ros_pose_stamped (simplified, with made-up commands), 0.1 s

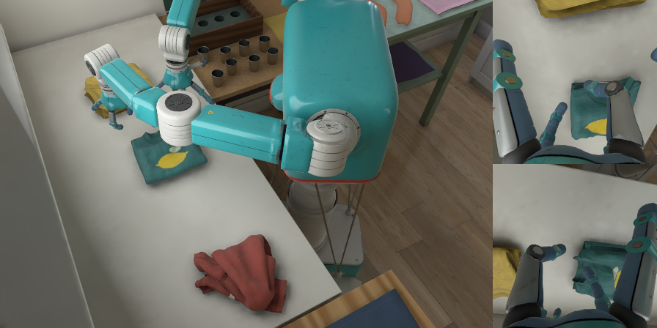R 432 -73 866, 4 2 -100, 10 99 3, 40, tips 0 -27 123, 96 0 108, 0 27 123, -95 0 110. L 577 16 871, -3 -5 -100, -28 -96 6, 40, tips 0 27 123, 96 0 108, 0 -26 123, -96 0 109. Base. Camera 184 876 1799, 3 -61 -79, -100 -6 1
right_pose: {position: {x: 0.4321, y: -0.0730, z: 0.8657}, orientation: {x: 0.049, y: 0.999, z: 0.012, w: 0.019}}
right_gripper: {position: 0.0402}
right_thumb: {thumb_x: 0.0000, thumb_y: -0.0268, thumb_z: 0.1233}
right_index: {index_x: 0.0964, index_y: 0.0000, index_z: 0.1083}
right_middle: {middle_x: 0.0000, middle_y: 0.0269, middle_z: 0.1233}
right_ring: {ring_x: -0.0951, ring_y: 0.0000, ring_z: 0.1096}
left_pose: {position: {x: 0.5766, y: 0.0160, z: 0.8707}, orientation: {x: 0.990, y: -0.140, z: -0.010, w: 0.028}}
left_gripper: {position: 0.0397}
left_thumb: {thumb_x: 0.0000, thumb_y: 0.0267, thumb_z: 0.1232}
left_index: {index_x: 0.0960, index_y: 0.0000, index_z: 0.1085}
left_middle: {middle_x: 0.0000, middle_y: -0.0264, middle_z: 0.1231}
left_ring: {ring_x: -0.0959, ring_y: 0.0000, ring_z: 0.1089}
base: {forward: 0.0000, left: 0.0000, turn_left: 0.000}

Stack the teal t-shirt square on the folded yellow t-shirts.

right_pose: {position: {x: 0.4282, y: -0.0680, z: 0.8641}, orientation: {x: 0.096, y: 0.995, z: 0.029, w: 0.021}}
right_gripper: {position: 0.0404}
right_thumb: {thumb_x: 0.0000, thumb_y: -0.0276, thumb_z: 0.1234}
right_index: {index_x: 0.0955, index_y: 0.0000, index_z: 0.1085}
right_middle: {middle_x: 0.0000, middle_y: 0.0274, middle_z: 0.1231}
right_ring: {ring_x: -0.0973, ring_y: 0.0000, ring_z: 0.1074}
left_pose: {position: {x: 0.5755, y: 0.0217, z: 0.8689}, orientation: {x: 0.977, y: -0.210, z: -0.013, w: 0.023}}
left_thumb: {thumb_x: 0.0000, thumb_y: 0.0271, thumb_z: 0.1230}
left_index: {index_x: 0.0957, index_y: 0.0000, index_z: 0.1087}
left_middle: {middle_x: 0.0000, middle_y: -0.0269, middle_z: 0.1229}
left_ring: {ring_x: -0.0962, ring_y: 0.0000, ring_z: 0.1087}
